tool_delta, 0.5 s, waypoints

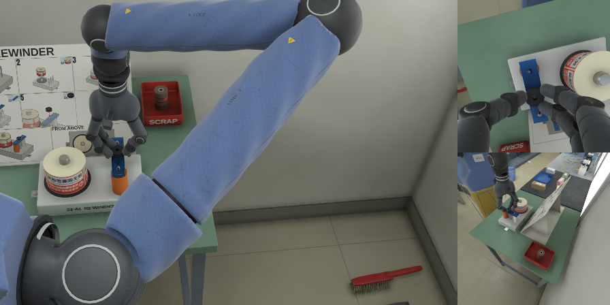R -190 1056 1030, 0 100 -1, -99 0 13, 19, tips 0 -22 176, 15 19 178, -15 19 177. Camera 1203, 5 71 70, 100 -7 0

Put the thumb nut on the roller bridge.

R501501500499499610485t500513495i500490496m500491497
